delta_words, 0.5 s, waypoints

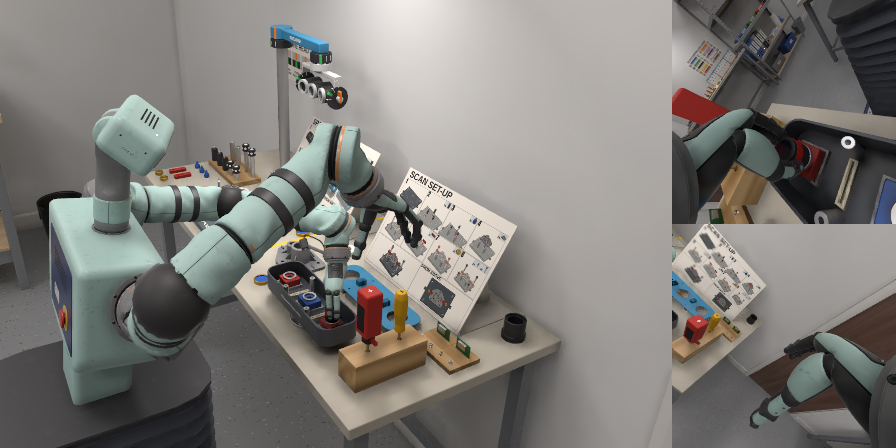R 81 482 869, 0 100 1, 87 0 50, 81, tips 13 -10 103, 18 89 104, 3 90 105. L 1 853 1228, 1 100 0, -5 0 100, 26, tips 13 -19 104, 17 -59 105, 4 -58 105. Base. Camera 1746, 1 46 89, 100 -1 0

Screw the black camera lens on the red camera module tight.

R right 0t500500500i500500500m500500500 L left 1 down 5 near 1 cw 30 close 15t502480495i500513497m500505499 B500500500
